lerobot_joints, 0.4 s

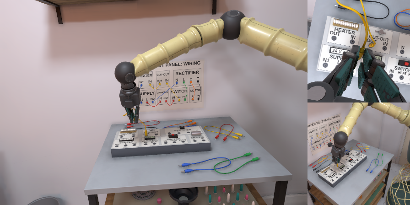R joints 117 9 59 84 101 79 -62, 834 53 168, 23 -28 -93, -77 -64 0, 10. Torso joints 531. Camera 176 597 499, 66 -68 -30, -73 -68 -6
{"j1.pos": 116.9, "j2.pos": 8.8, "j3.pos": 58.9, "j4.pos": 84.5, "j5.pos": 101.0, "j6.pos": 78.5, "j7.pos": -61.6, "grip.pos": 9, "t1.pos": 530.6}

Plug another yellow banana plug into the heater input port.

{"j1.pos": 113.7, "j2.pos": 1.2, "j3.pos": 51.5, "j4.pos": 78.1, "j5.pos": 95.6, "j6.pos": 81.6, "j7.pos": -51.1, "grip.pos": 0, "t1.pos": 530.8}
